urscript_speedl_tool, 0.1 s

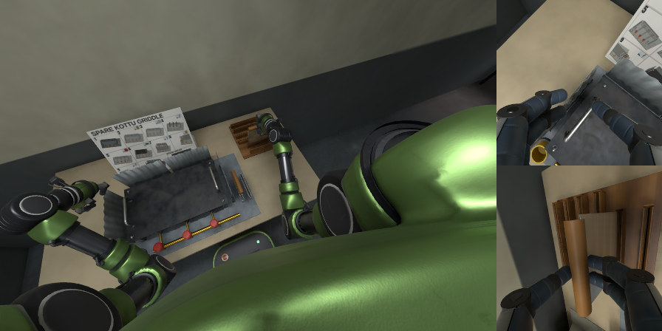R 58 678 613, -24 79 56, 31 61 -73, 16, tips 0 -16 144, 12 17 146, -12 17 146. L -556 587 185, -41 90 18, 53 7 85, 30, tips 0 24 145, 12 -23 147, -12 -23 147. Base. Camera 845, 0 88 48, 100 0 0

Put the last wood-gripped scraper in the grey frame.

speedl(in_tool([0.006, -0.056, -0.084, 0.00, 0.00, 0.00]), a=5) # right
rq_move(252) # right
set_thumb([0.000, 0.000, 0.000]) # right
set_index([0.000, 0.000, 0.000]) # right
set_middle([0.000, 0.000, 0.000]) # right
speedl(in_tool([0.000, 0.000, 0.000, 0.00, 0.00, 0.00]), a=5) # left
rq_move(194) # left
set_thumb([0.000, 0.000, 0.000]) # left
set_index([0.000, 0.000, 0.000]) # left
set_middle([0.000, 0.000, 0.000]) # left
set_base([0.000, 0.000, 0.00])
